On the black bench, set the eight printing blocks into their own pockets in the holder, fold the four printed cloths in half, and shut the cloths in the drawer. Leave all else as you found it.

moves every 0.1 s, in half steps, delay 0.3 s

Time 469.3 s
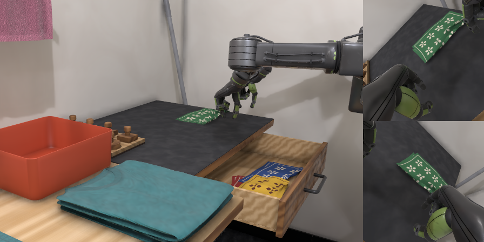C516 R569590649508600495407510534021t515522624i515572625m506543574r490540566l479539560e665542656 L546590605509599495577490437015t515475624i515432625m507457574r490460566l479461559e546524515

R454518567505498509500 L456516565505500509500
R461514556505500507500 L461514556505500507500
R469508541505500507500 L469510543505498507500
R476504529 L478508530
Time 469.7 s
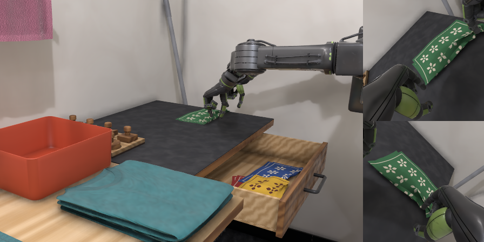C516 R558594666502600498406503533021t515522624i515572625m506543574r490540566l479539560e658543653 L535594622502600498578497438015t515475624i515432625m507457574r490460566l479461559e552528530

R488502515 L488502513504500502500
hold
L498498496
hold
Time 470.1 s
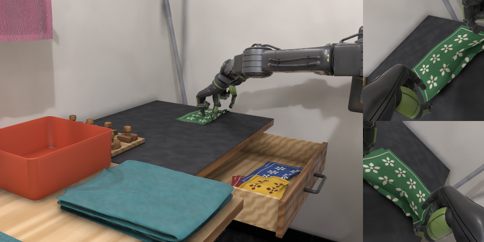C516 R551596676499600500406499533021t515522624i515572625m506543574r490540566l479539560e650544649 L529596631499600500578501438015t515475624i515432625m507457574r490460566l479461559e560532540

hold
hold
hold
R501496494
R501496492 L499496494
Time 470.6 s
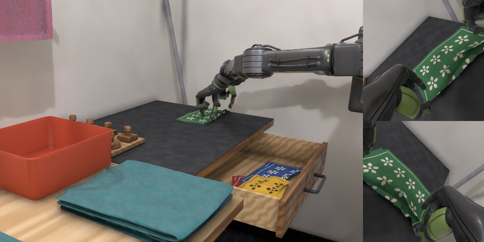C516 R551597676499600501406499533021t515522624i515572625m506543574r490540566l479539560e649544649 L528597632499600501578502438015t515475624i515432625m507457574r490460566l479461559e560532541

hold
hold
hold
R498508498 L500510498
R497520496 L500522496
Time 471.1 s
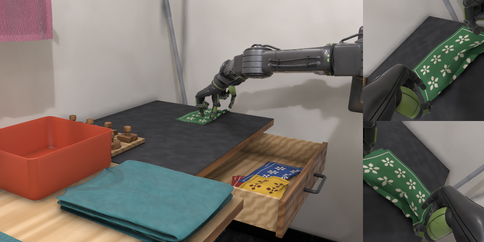C516 R551596675499600501406499533021t515522624i515572625m506543574r490540566l479539560e649544649 L528596631499600501578502438015t515475624i515432625m507457574r490460566l479461559e560532540

R497526496 L498526496
R496522498 L497522496
R498512496 L498512496500500502500
hold
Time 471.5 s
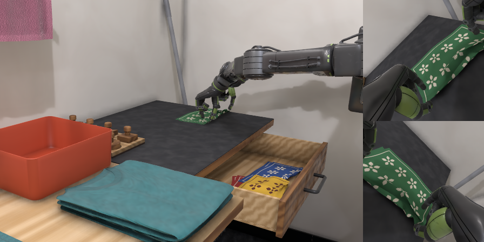C516 R550599675499600501406499533021t515522624i515572625m506543574r490540566l479539560e648545648 L528599631499600501578501438015t515475624i515432625m507457574r490460566l479461559e560534541

hold
hold
Rt500506500i500496500 L502500498t500496500i500504500
R500500498 L502500498500500498500
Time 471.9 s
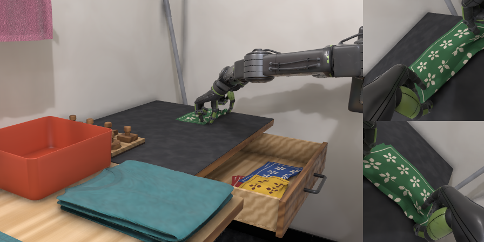C516 R550602675499600501406499533021t515522624i515572625m506543574r490540566l479539560e647547647 L527602631498600501578502438015t515475624i515432625m507457574r490460566l479461559e561536541

Ri500496500 Li500504500
Rt500505500i500495500 Lt500497500i501505500
Ri500495500 Lt500497500i501505500
Rt500505500i500495500 Li501506500
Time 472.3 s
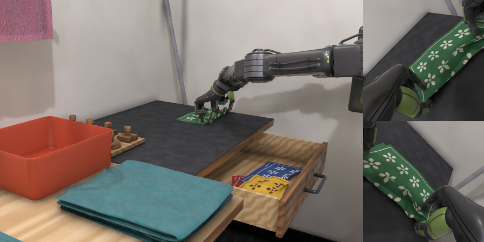C516 R550603675499600501406498533016t515525625i515570625m506543574r490540566l479539560e647547647 L527602631499600501578502438011t515471624i515434625m507457574r490460566l479461559e561536541

Rt500506500i500494500 Lt500497501i501507500
Rt500506500i500494500 Lt500497500i501507499
Rt500507500i501494500 Lt500496500i501509499
Rt500507499i501493499 Lt500495500i501508499
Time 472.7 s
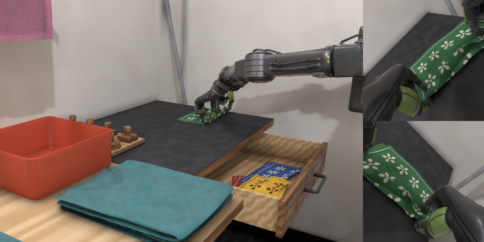C516 R550603675499600501406499533010t515529625i515565626m506543574r490540566l479539560e647547647 L527602631498600501578502438006t515468624i516438626m507457574r490460566l479461559e561536541

Rt500508499i501493499
Rt501507499i501494500 Lt500496500i501507499
Ri500495500 Lt499495500i500503499
Rt501507499i501493499 Lt499494500i500502499
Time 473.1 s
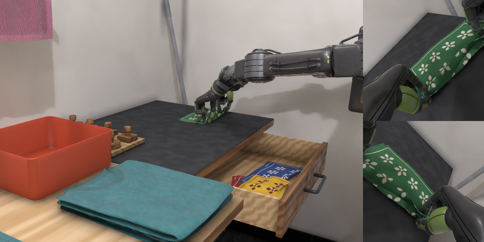C516 R550602675499600501406498533000t515536625i516559626m506543574r490540566l479539560e647547647 L527602631499600501578502438000t516464625i516444626m507457574r490460566l479461559e561536542

Rt500507499i501492498 Lt499493499
Rt501506499i501495498 Lt500492499
Rt502510497i502489497m500500499r500500499l500500499 Lt500494499i501504499
Rt502516494i503483494m500500497r500500497l500500497 Lt500492497i502510497r500500499
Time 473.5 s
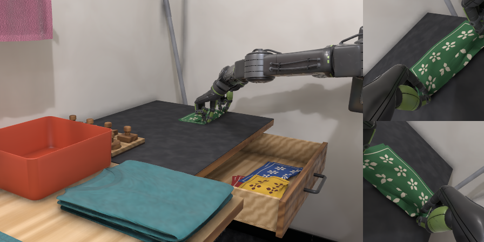C516 R550602675498600501406498533000t514538625i516556626m506543574r490540566l479539560e647547647 L527602631499600501578502438000t515460625i516444626m507457574r490460566l479461559e561536542

Rt502519492i503480492l501500497 Lt501486494i503517494m500500497r500500497l500500498
Ri503480492m500500497r500500497 Lt501482492i503520492
Rt501520493m500500497r500500497l501501497 Lm500500497r500500497l501500497
Ri496483493m500500497r500500497 Lm500500497r500500497
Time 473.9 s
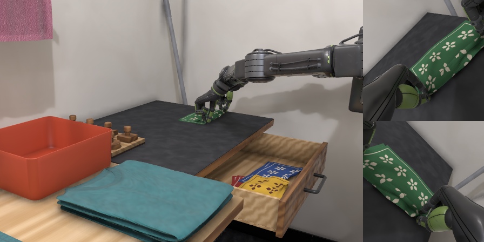C516 R550602675498600501406498533000t515538625i517554626m506543572r490540564l479539558e647547647 L527602631499600501578502438000t516459625i516444626m507457574r490460566l479461559e561536542

Rm500500497r500500497l500500498 Lm500500497r500500497l501499498
R502500498t502521492i497482492m500500497r500500497l500500498 Lt501480492i504519492m500500497r500500497l500500498
R502496498m500500497l500500498 L500496496i504520492m500500497r500500497l500500498
R500492496m500500497r500501498l500501498 L500492496m500500497l500500498
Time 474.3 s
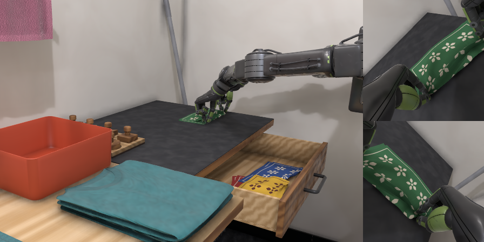C516 R550602675499600501406498533000t515539625i523552626m506543569r490540561l479540554e647547647 L527602631499600501578502438000t516459625i516445626m507457569r490460562l479461556e562536542

R500488498i496482492 L498488496m500500497r500499498l500499498
R500484498498500498500m500501498l500501499 L500482498498500498500r500499498l500499498
R500480496i498481492r499501499l500501499 L500480498498500496500m500499498e503504504
R500476496498500496500m500501499 L502478496498500496500r500499499l500499499e502506502
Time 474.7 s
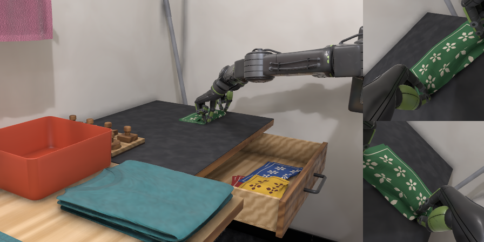C516 R550602675499600501406499533000t513540625i523552626m506544565r491540558l479540552e647547647 L527602631499600501578501438000t516459625i516445626m507457566r490460559l479460553e561535541

R502474498498500496500r500501499 L501478494498500496500m500499499e500502500
R500474496498498498500r500502499 L500474496498500498500r500498499e502496504
R502476496498500498500 L502476496498500498500
R502478496498500498500 L504480497
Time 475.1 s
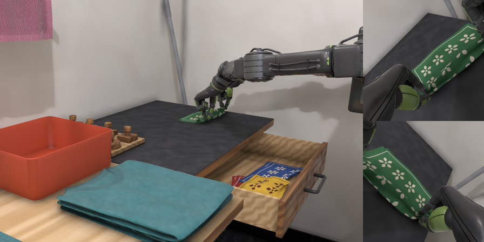C516 R550598675501600499406502533000t509540624i516553626m506545563r490541557l478541551e646545648 L528598631502600499578498438000t516459625i516445626m507456563r490459557l478459551e561535541

R502488496500500498500 Lr499499499
L500496496
hold
hold
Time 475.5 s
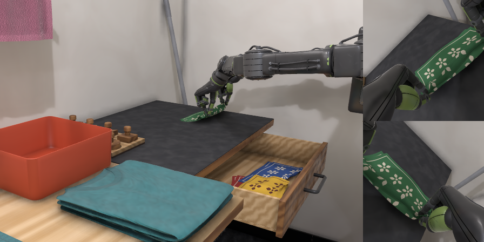C516 R550594675503600498406504533000t509540624i516553626m506545563r490543556l478541551e646542648 L528594631503600498578497438000t516459625i516445626m507455563r490458556l478458551e560534541

R505486493 L503484492498500498500
R505472489498500498500e502482504 L503472488
R508458483498500496500 L506458483498500498500
R509448479497500496500 L509452479498500496500
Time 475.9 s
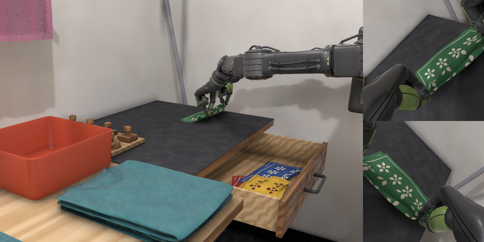C516 R550594675503600498406504533000t509540624i516553626m506545563r490543556l478541551e645542648 L528594631503600498578496438000t516459625i516445626m507455563r490457556l478458551e560534541

R511446475497500496500 L509448477499500494500
R513444471497500496500 L511446473497502494500
R518448466497500494500 L516448468497502496500
R521454462497500494500 L519454462497502496500
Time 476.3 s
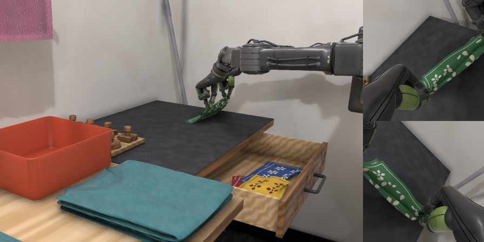C516 R552585671506600496406507533000t509540624i516553626m506545563r490543556l478541551e647538650 L529585627506600497578493438000t516459625i516445626m507455563r490457556l478458551e557529538

R523460456497502494500 L521460458497502494500
R524464452497502494500 L522466454497500494500
R526470451 L524470452497500494500
R526472449497500496500e513486508 L526472451497502494500
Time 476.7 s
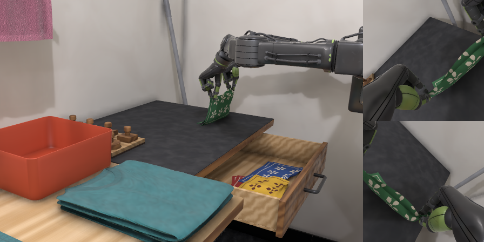C516 R556574664510599494406511533000t509540624i516553626m506545563r490543556l478541551e650534652 L533574620510599494577489437000t516459625i516445626m507455563r490457556l478458551e553523531

R528474451497500494500 L526474451497502496500
R528476449497500494500 L526478449497502496500
R528482447497502496500 L526482449497502496500
R528486447497502496500 L526486449497500496500
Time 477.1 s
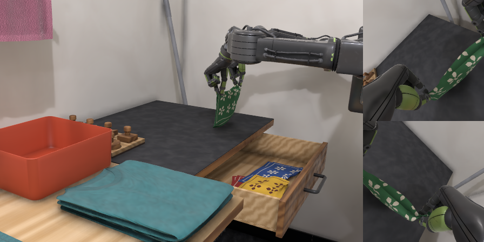C516 R562568654513599492407515534000t509540624i516553626m506545563r490543556l478541551e654531654 L538568610514599492576484437000t516459625i516445626m507455563r490457556l478458551e548519522

R529492445 L528492447497500496500
R531496443498498496500 L529496445498500496500
R531498445498500496500 L529498445498500496500
R529500445497500496500 L529500445
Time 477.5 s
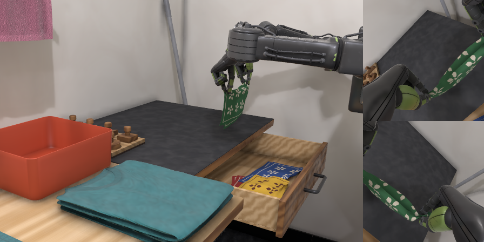C516 R569565642517598490408519535000t509540624i516553626m506545563r490543556l478541551e656530655 L544565599516598490575481437000t516459625i516445626m507455563r490457556l478458551e545517513

R529502445e506496503 L528502447498500496500
R531500443498500498500e500496500 L527502447497500496500
R531500445498500496500e500504500 L528502447
R528500447e494504497 L528500447498500498500
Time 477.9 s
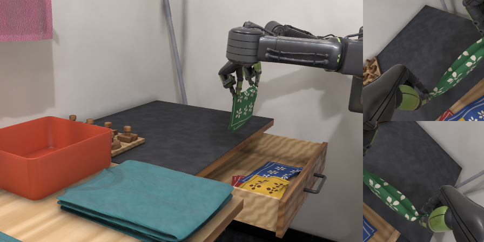C516 R575565630519598489409522534000t509540624i516553626m506545563r490543556l478541551e658531656 L551565588519598489575479437000t516459625i516445626m507455563r490457556l478458551e543517503

R526502451498500496500e492504497 L526500453498500496500
R523500456e496500500 L521500460
R518500466498500498500 L516500468498500498500
R513498477 L513500475
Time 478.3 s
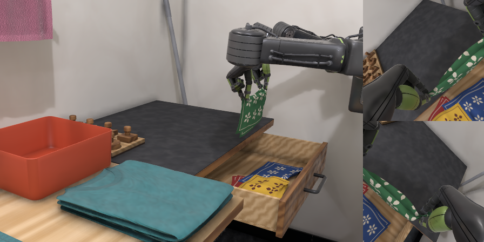C516 R582566619521597488409524534000t509540624i516553626m506545563r490543556l478541551e659531656 L557566576521597488574476438000t516459625i516445626m507455563r490457556l478458551e542517494

R508500487
L502498496
L502498498
hold
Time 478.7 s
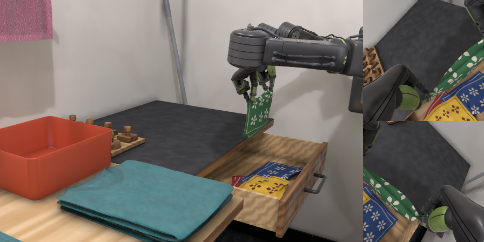C516 R585566613522597487409525534000t509540624i516553626m506545563r490543556l478541551e657531656 L560567570522597488574475438000t516459625i516445626m507455563r490457556l478458551e542518488

hold
hold
L502498500
R502498500
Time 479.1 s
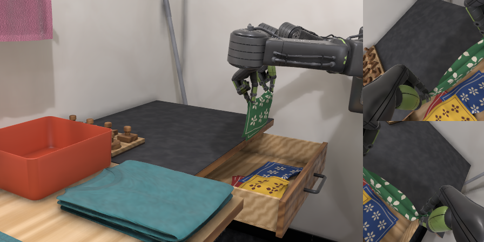C516 R585566612522597487409525534000t509540624i516553626m506545563r490543556l478541551e657531656 L560567570522597487574475438000t516459625i516445626m507455563r490457556l478458551e542518488

hold
hold
hold
hold
R502512498 L502512500
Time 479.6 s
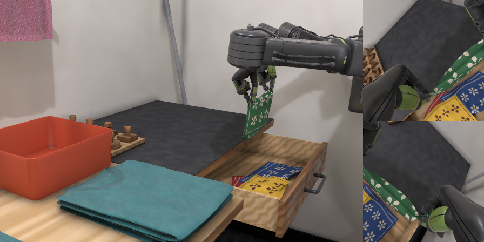C516 R585566613522597487409525534000t509540624i516553626m506545563r490543556l478541551e657531656 L560567570522597487574475438000t516459625i516445626m507455563r490457556l478458551e542518488

R502526500 L502528500
R502542500 L502542498
R502552498 L502550498
R502558498 L502558498
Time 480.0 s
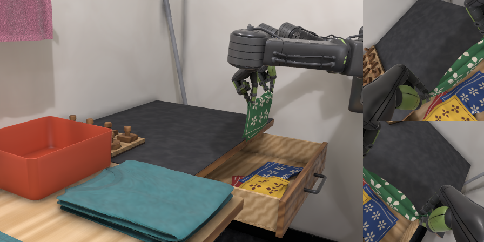C516 R585568612522597487409525534000t509540624i516553626m506545563r490543556l478541551e658531656 L560568570522597487574475438000t516459625i516445626m507455563r490457556l478458551e542518488

R502560498 L500562498
R502564498 L500564498
R502562498 L502560500
R502556500 L502554500
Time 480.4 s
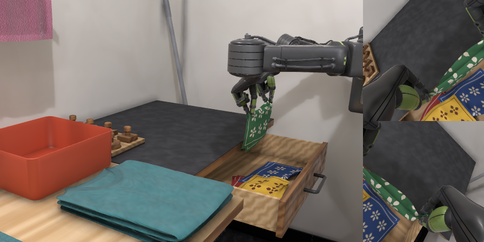C516 R585579613522597487409525534000t509540624i516553626m506545563r490543556l478541551e659537655 L560579570522597487574475438000t516459625i516445626m507455563r490457556l478458551e542524488

R502546500 L502548498
R502536498e504510498 L502536498
R502526498 L502526498
R506516497 L506516497
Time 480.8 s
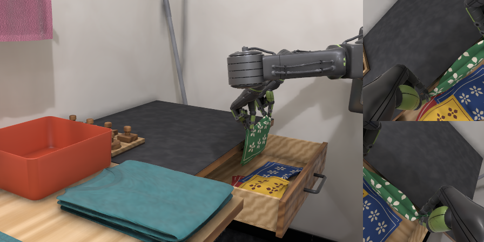C516 R585593613522597487409525534000t509540624i516553626m506545563r490543556l478541551e661544654 L560593570522597487574475438000t516459625i516445626m507455563r490457556l478458551e542531488

R513510491 L513510491
R520510488 L520510488
R524516485 L524514485
R526522483 L526520485
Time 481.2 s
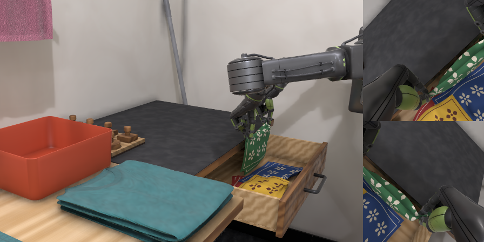C516 R586599612522597487409525534000t509540624i516553626m506545563r490543556l478541551e662546654 L561599570522597487574475438000t516459625i516445626m507455563r490457556l478458551e543535488

R526524483 L528526483
R528526483 L528528483
R528528485 L528528483
R528528483 L528528483
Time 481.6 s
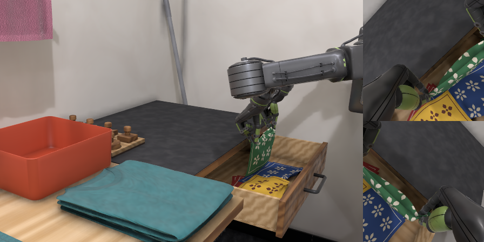C516 R590603610522597487409525534000t509540624i516553626m506545563r490543556l478541551e665548654 L565603567522597487574475438000t516459625i516445626m507455563r490457556l478458551e543537487

R528528483 L528528483
R528526483 L526526483
R528528483 L528528483
R526528483 L528528483
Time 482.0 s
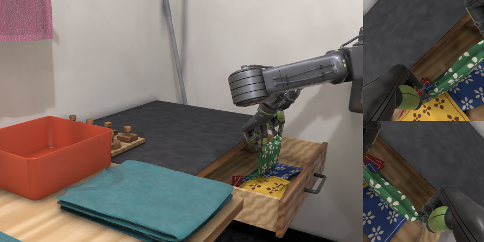C516 R596610606522597487409525534000t509540624i516553626m506545563r490543556l478541551e668552653 L571610564522597487574475438000t516459625i516445626m507455563r490457556l478458551e544542487

R528528483 L528528483
R528528483 L528528483
R528528483 L528526483
R528528483e510508497 L528528483
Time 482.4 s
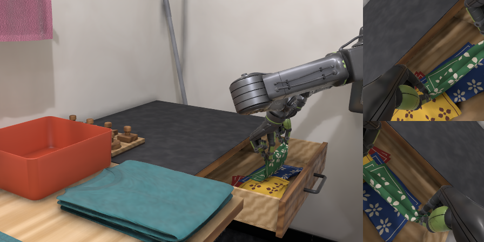C516 R602616603522597487409525534000t509540624i516553626m506545563r490543556l478541551e672556652 L577616560522597487574475438000t516459625i516445626m507455563r490457556l478458551e546546486

R528528483e510508497 L526528483
R526526483e513514493 L526528483
R526526483 L526526483
R526524485 L524524487
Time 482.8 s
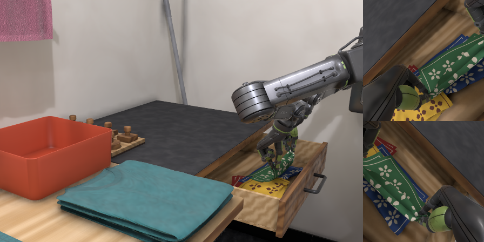C516 R608623599522597487409525534000t509540624i516553626m506545563r490543556l478541551e675559651 L583623557522597487574475438000t516459625i516445626m507455563r490457556l478458551e548551486

R522522488 L522522488
R517516490 L517516490
R513512491 L513510491
L507504495
